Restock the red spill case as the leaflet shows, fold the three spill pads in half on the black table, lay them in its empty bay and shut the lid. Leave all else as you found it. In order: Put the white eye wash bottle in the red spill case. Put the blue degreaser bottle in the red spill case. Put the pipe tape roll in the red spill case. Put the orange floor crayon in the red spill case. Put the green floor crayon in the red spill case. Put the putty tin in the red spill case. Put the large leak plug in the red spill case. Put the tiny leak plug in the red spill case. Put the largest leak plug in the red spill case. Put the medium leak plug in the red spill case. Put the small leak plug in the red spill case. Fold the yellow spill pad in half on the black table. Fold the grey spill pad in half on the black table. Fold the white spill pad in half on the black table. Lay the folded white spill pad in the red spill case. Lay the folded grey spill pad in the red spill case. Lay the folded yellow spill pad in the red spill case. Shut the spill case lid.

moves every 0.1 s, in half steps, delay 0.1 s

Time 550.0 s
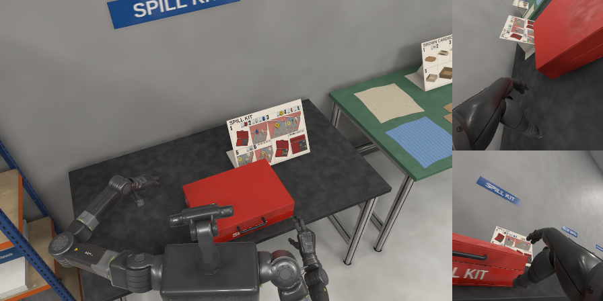C546 R550839462466541585514413548090t515495625i524600625m506600625r490540566l479539559e559831335 L395830510490596524427510432090t515506625i524401626m506401626r490460566l479461560e343789417

hold
R501502504
R501502508
hold
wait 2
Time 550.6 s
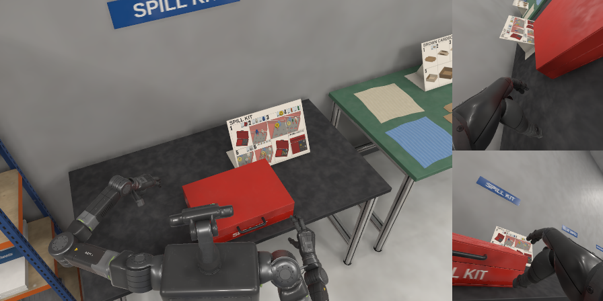C546 R550840463466541585514413548090t515495625i524600625m506600625r490540566l479539559e559831336 L395830510490596524427510432090t515506625i524401626m506401626r490460566l479461560e343789417

hold
hold
hold
hold
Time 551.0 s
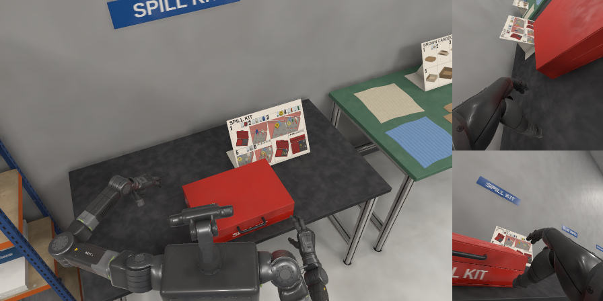C546 R550840463466541585514413548090t515495625i524600625m506600625r490540566l479539559e559831336 L395830510490596524427510432090t515506625i524401626m506401626r490460566l479461560e343789417

hold
hold
hold
hold
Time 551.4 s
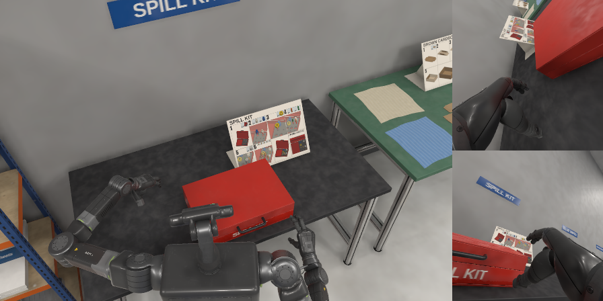C546 R550840463466541585514413548090t515495625i524600625m506600625r490540566l479539559e559831336 L395830510490596524427510432090t515506625i524401626m506401626r490460566l479461560e343789417

done
